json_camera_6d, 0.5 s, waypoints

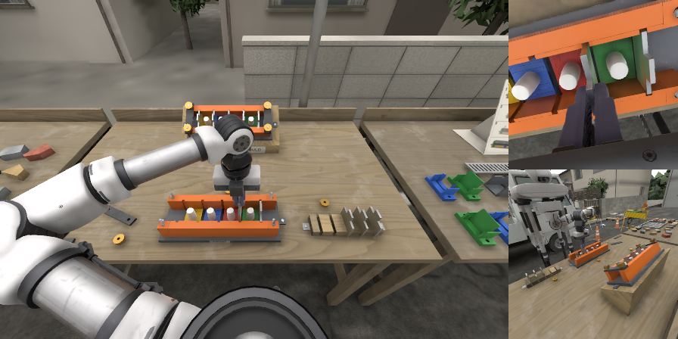R -42 89 560, 0 71 70, 100 0 0, 5. Base. Head 0 45. Camera 571, 0 -71 -71
{"arm": {"position": [-0.042, 0.089, 0.560], "rotation": [0.004, -0.703, 0.711, 1.000, 0.003, -0.002], "gripper": 0.005}, "base": [0.000, 0.000, 0.000], "head": [0.000, 0.786]}

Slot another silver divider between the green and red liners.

{"arm": {"position": [-0.042, 0.096, 0.568], "rotation": [0.008, -0.707, 0.707, 1.000, 0.011, 0.000], "gripper": 0.000}, "base": [0.000, 0.000, 0.000], "head": [0.000, 0.786]}
